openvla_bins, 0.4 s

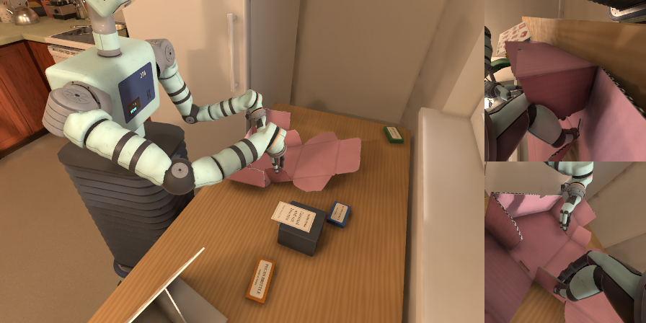R 124 26 969, 10 84 54, 35 -53 77, 1, tips 13 31 105, 18 45 106, 3 46 105. L 133 -86 1190, 70 61 36, 25 -69 68, 24, tips 13 -23 104, 18 -58 105, 4 -61 105. Base. Camera 1497, -2 -77 -63

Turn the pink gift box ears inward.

111 119 136 120 140 113 0 131 151 114 126 114 120 129 123 124 128 128 128 128 128 128 122 128 133 128 128 128 128 128 128 128 128 128 128
